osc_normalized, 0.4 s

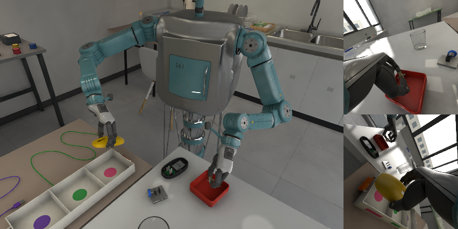R 553 -139 127, 37 9 -93, 33 92 22, 59, tips 15 10 124, 21 84 125, 4 84 125. L 497 254 59, 26 -29 -92, -89 -44 -12, 11, tips 18 -28 106, 18 -64 108, 6 -45 63. Base. Camera 1019 364 682, -74 -37 -56, -45 89 1

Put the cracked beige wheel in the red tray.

[0.000, 0.000, 0.000, 0.000, 0.000, 0.000, 0.08, 0.000, 0.000, 0.000, 0.000, 0.000, 0.000, 0.000, 0.000, 0.000, 0.001, -0.028, -0.223, 0.013, 0.005, -0.014, 1.00, 0.000, 0.000, 0.000, 0.005, 0.011, -0.006, 0.000, 0.000, 0.000, 0.000, 0.000, 0.000]
